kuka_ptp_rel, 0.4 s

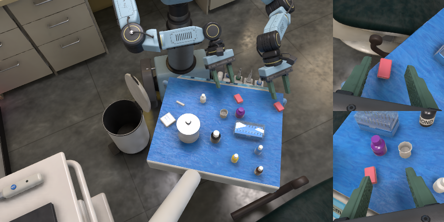R joints 70 2 -87 92 -156 82 78, 508 108 837, 72 15 -67, 22 -98 1, 51. L joints 38 38 -36 100 -162 79 49, 592 310 824, 69 18 -70, 26 -97 1, 51. Torso joints 182. Camera 1084 -141 1743, -48 0 -88, 14 99 -8

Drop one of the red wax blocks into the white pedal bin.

R: PTP_REL {A1 0.51, A2 -0.74, A3 -1.00, A4 -0.87, A5 -0.14, A6 -0.56, A7 1.24}
L: PTP_REL {A1 0.01, A2 0.01, A3 0.12, A4 0.02, A5 0.08, A6 0.05, A7 -0.09}
